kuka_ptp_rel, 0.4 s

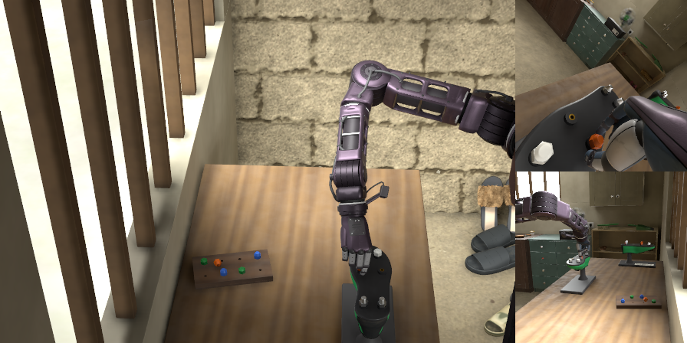R joints 110 55 -125 108 110 -34 -22, 479 -150 167, 0 0 -100, 48 88 0, 13, tips 13 22 104, 13 58 106, 5 36 62, -8 34 55, -18 32 50. Torso joints 673. Base. Camera 1427 904 1451, -44 -68 -59, -83 56 -3

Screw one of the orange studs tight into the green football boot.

PTP_REL {A1 -11.63, A2 -8.11, A3 14.29, A4 -20.14, A5 20.11, A6 -30.44, A7 -51.82}
GRIP(12.8)
SET_torso({t1 1.2})
